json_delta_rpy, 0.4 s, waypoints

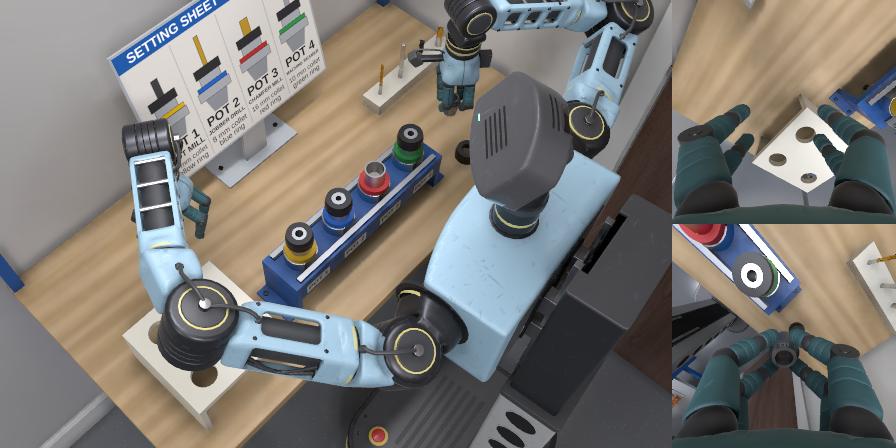R 307 -269 231, 0 -1 -100, 66 -76 1, 9, tips 19 -12 130, 19 13 130, -19 13 130, -19 -13 130. L 537 229 203, 0 0 -100, -83 -56 0, 70, tips 19 43 131, 19 -43 131, -19 -43 131, -19 43 131. Base. Camera -91 585 1301, 32 -41 -86, -78 -62 0

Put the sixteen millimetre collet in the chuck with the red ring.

{"right": {"position": {"x": 37.2, "y": 155.9, "z": 13.2}, "rotation": {"roll": 0.5, "pitch": 0.0, "yaw": -0.1}, "grip": 0.00, "thumb": {"thumb_x": -0.2, "thumb_y": 2.7, "thumb_z": -0.6}, "index": {"index_x": 0.0, "index_y": -4.5, "index_z": -2.2}, "middle": {"middle_x": 0.0, "middle_y": -4.7, "middle_z": -1.6}, "ring": {"ring_x": 0.0, "ring_y": 4.5, "ring_z": -1.8}}, "left": {"position": {"x": 0.0, "y": 0.8, "z": -0.2}, "rotation": {"roll": -0.1, "pitch": 0.0, "yaw": 0.0}, "index": {"index_x": 0.0, "index_y": 0.2, "index_z": 0.0}, "middle": {"middle_x": 0.0, "middle_y": -1.2, "middle_z": -0.1}, "ring": {"ring_x": 0.0, "ring_y": 0.5, "ring_z": 0.1}}, "base": {"forward": 0.1, "left": -0.1, "turn_left": 0.0}}
